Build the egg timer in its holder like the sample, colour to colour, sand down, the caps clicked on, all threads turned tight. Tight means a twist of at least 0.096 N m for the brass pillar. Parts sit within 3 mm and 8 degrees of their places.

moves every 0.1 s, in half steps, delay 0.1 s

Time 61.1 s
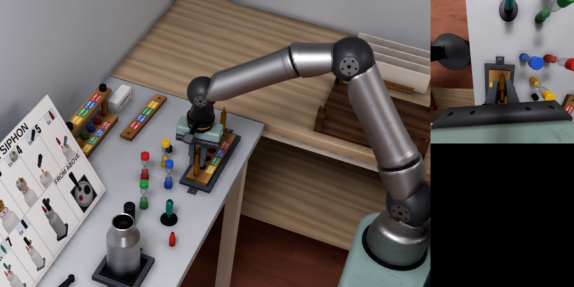C541 R512816592500600500406500533017e591717577

R500502500500608500500
R500502500500606500500
R500502500500606500500
R500502500500606500500
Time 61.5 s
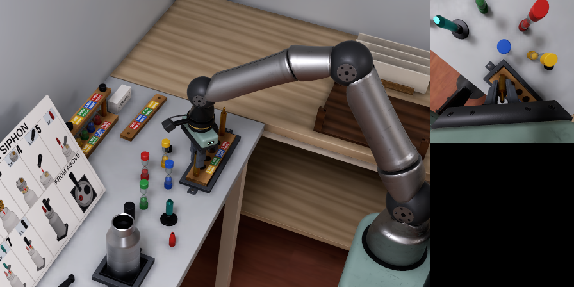C541 R512816592500600500460500592017e590716571

R500502500500606500500
R500502500500608500500
R500502500500608500500
R500502500500606500500
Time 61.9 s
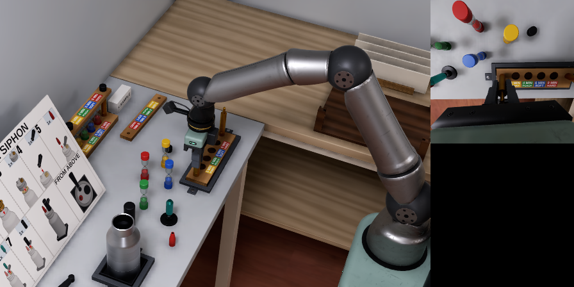C541 R512816592500600500540500592017e588715566

R500502500500606500500
R500502500500608500500
R500502500500608500500
R500502500500606500500
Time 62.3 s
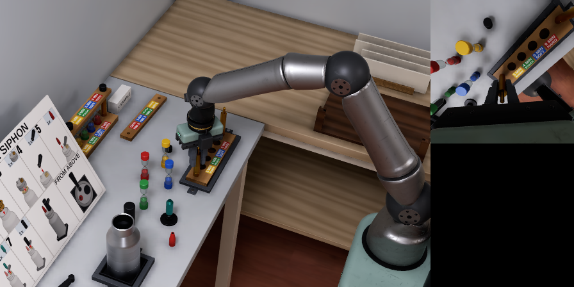C541 R512816592500600500594500534017e586716560

R500502500500606500500
R500502500500608500500
R500502500500608500500
R500502500500606500500
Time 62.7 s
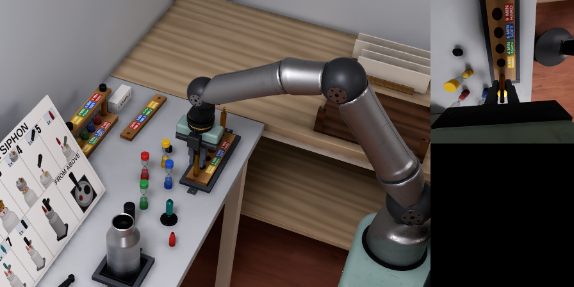C541 R512816592500600500589500454017e584716555

R500502500500606500500
R500502500500606500500
R500502500500606500500
R500502500500608500500
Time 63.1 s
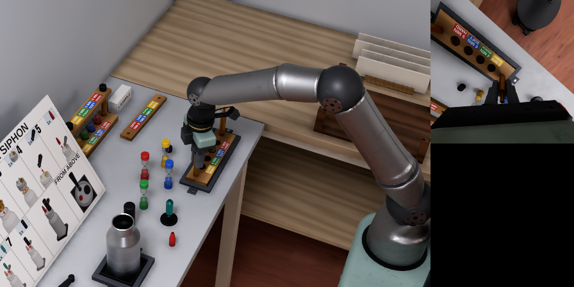C541 R512816592500600500528500404017e581718549

R500502500500608500500
R500502500500578500500
R500502500500534500500
hold
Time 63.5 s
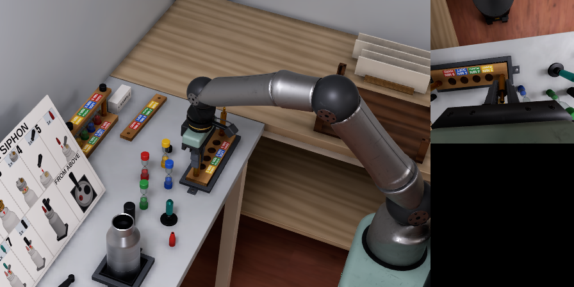C541 R512816592500600500456500410017e579720544

hold
R500502500500500500511
hold
hold
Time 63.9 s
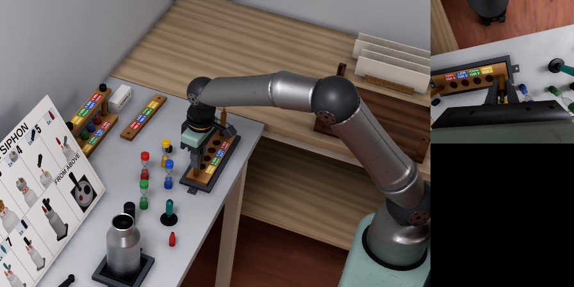C541 R512816592500600500453500412024e578720544

hold
R500500500500488500500
R500500500500450500500
R501500501500412500500
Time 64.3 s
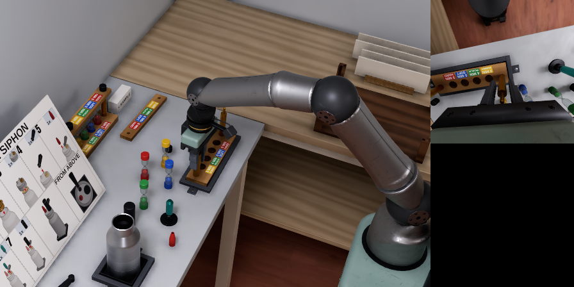C541 R512816592500600500456500410028e579720544

R500500500500396500500
R500500500500392500500
R500500500500392500500
R500498500500394500500
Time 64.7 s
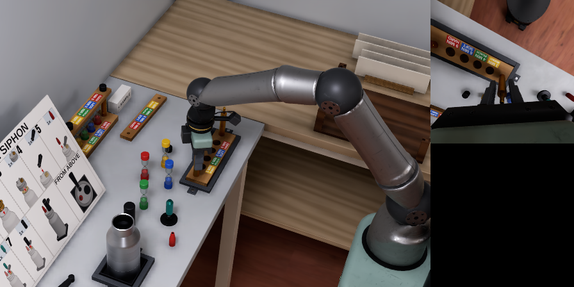C541 R512817592500600500528500404028e581718549

R499500499499394499500
R500500500499394499500
R500500500499392501500
R500500500499392501500
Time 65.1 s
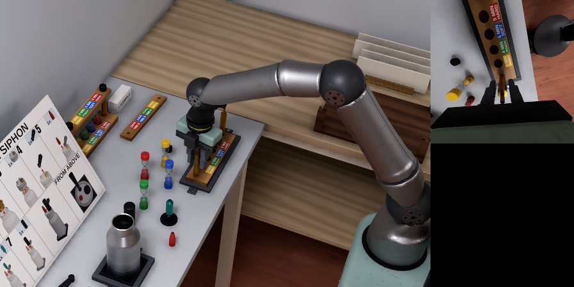C541 R512816592501600500589500454028e583717555

R500500500500394500500
R500500500500394500500
R500500500500394500500
R500500500500394500500
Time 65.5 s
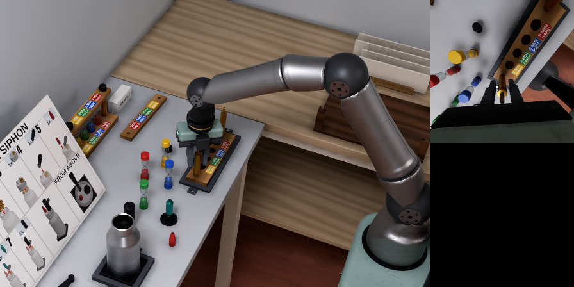C541 R512816592500600500594500534028e586716560

R500500500500394500500
R500500500500394500500
R500500500500392500500
R500500500500392500500
